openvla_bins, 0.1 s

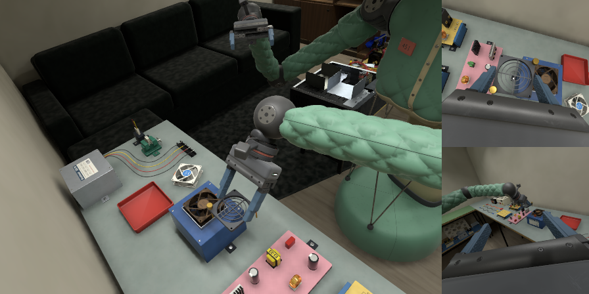R 97 -325 859, -4 73 -68, -99 6 12, 110. L 30 126 607, -39 90 22, -63 -43 64, 79. Camera 670, -15 -75 -65

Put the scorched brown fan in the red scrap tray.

120 140 113 136 136 133 255 143 133 118 128 128 128 159
